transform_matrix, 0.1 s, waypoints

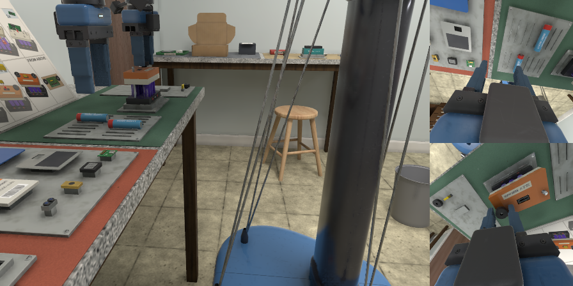R 435 -40 911, 0 0 -100, 28 96 0, 30. L 423 273 906, 0 0 -100, 1 -100 0, 58. Base. Camera 156 806 1001, 10 -93 -35, -99 -11 0
right matrix: -0.959 0.283 0.004 0.435 0.283 0.959 -0.005 -0.040 -0.005 -0.003 -1.000 0.911; gripper: 0.030
left matrix: 1.000 0.013 -0.002 0.423 0.013 -1.000 -0.001 0.273 -0.002 0.001 -1.000 0.906; gripper: 0.058
base: 0.000 0.000 0.000

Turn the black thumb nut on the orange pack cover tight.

right matrix: -0.989 -0.149 0.005 0.435 -0.149 0.989 -0.003 -0.040 -0.005 -0.003 -1.000 0.911; gripper: 0.021
left matrix: 1.000 0.018 -0.001 0.423 0.018 -1.000 0.002 0.273 -0.001 -0.002 -1.000 0.906
